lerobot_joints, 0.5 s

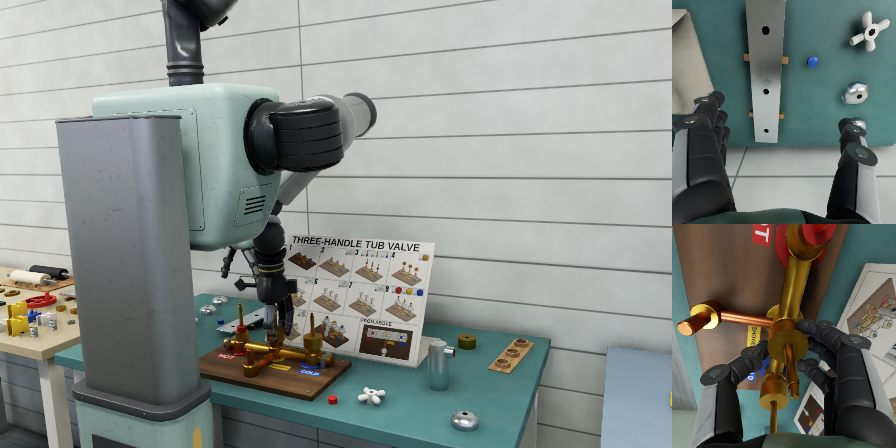R joints 100 -8 -131 120 -49 -13 -165, 310 9 78, 6 1 -100, 96 27 6, 36, tips 0 -23 143, 23 24 146, 0 31 147, -23 11 142. L joints 89 45 -105 95 -74 -3 45, 537 269 135, 1 0 -100, 8 100 0, 126, tips 0 76 145, 23 -73 146, 0 -74 147, -23 -75 147. Torso joints 823. Base. Camera -732 -697 545, 88 45 -17, 45 -89 -4
{"right_j1.pos": 100.3, "right_j2.pos": -8.0, "right_j3.pos": -130.6, "right_j4.pos": 119.7, "right_j5.pos": -49.4, "right_j6.pos": -13.1, "right_j7.pos": -165.1, "right_grip.pos": 29, "right_thumb_x.pos": 0.0, "right_thumb_y.pos": -23.1, "right_thumb_z.pos": 142.8, "right_index_x.pos": 23.0, "right_index_y.pos": 23.6, "right_index_z.pos": 145.7, "right_middle_x.pos": 0.0, "right_middle_y.pos": 30.8, "right_middle_z.pos": 146.6, "right_ring_x.pos": -23.0, "right_ring_y.pos": 10.6, "right_ring_z.pos": 141.6, "left_j1.pos": 89.2, "left_j2.pos": 44.8, "left_j3.pos": -105.5, "left_j4.pos": 95.2, "left_j5.pos": -73.6, "left_j6.pos": -2.7, "left_j7.pos": 45.5, "left_grip.pos": 100, "left_thumb_x.pos": 0.0, "left_thumb_y.pos": 75.6, "left_thumb_z.pos": 144.8, "left_index_x.pos": 23.0, "left_index_y.pos": -73.4, "left_index_z.pos": 146.5, "left_middle_x.pos": 0.0, "left_middle_y.pos": -74.1, "left_middle_z.pos": 146.6, "left_ring_x.pos": -23.0, "left_ring_y.pos": -74.5, "left_ring_z.pos": 146.6, "t1.pos": 823.4, "forward.pos": 0.0, "left.pos": 0.0, "turn_left.pos": 0.0}

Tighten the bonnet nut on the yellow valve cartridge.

{"right_j1.pos": 95.0, "right_j2.pos": -5.8, "right_j3.pos": -124.7, "right_j4.pos": 116.7, "right_j5.pos": -59.0, "right_j6.pos": -11.5, "right_j7.pos": -115.9, "right_grip.pos": 17, "right_thumb_x.pos": 0.0, "right_thumb_y.pos": 10.3, "right_thumb_z.pos": 126.0, "right_index_x.pos": 23.0, "right_index_y.pos": 0.5, "right_index_z.pos": 137.8, "right_middle_x.pos": 0.0, "right_middle_y.pos": -0.2, "right_middle_z.pos": 136.6, "right_ring_x.pos": -23.0, "right_ring_y.pos": 7.9, "right_ring_z.pos": 141.1, "left_j1.pos": 89.2, "left_j2.pos": 44.7, "left_j3.pos": -105.5, "left_j4.pos": 95.2, "left_j5.pos": -73.6, "left_j6.pos": -2.7, "left_j7.pos": 45.4, "left_grip.pos": 100, "left_thumb_x.pos": 0.0, "left_thumb_y.pos": 75.0, "left_thumb_z.pos": 145.5, "left_index_x.pos": 23.0, "left_index_y.pos": -73.5, "left_index_z.pos": 146.4, "left_middle_x.pos": 0.0, "left_middle_y.pos": -74.0, "left_middle_z.pos": 147.2, "left_ring_x.pos": -23.0, "left_ring_y.pos": -74.2, "left_ring_z.pos": 146.8, "t1.pos": 823.6, "forward.pos": 0.0, "left.pos": 0.1, "turn_left.pos": 0.0}
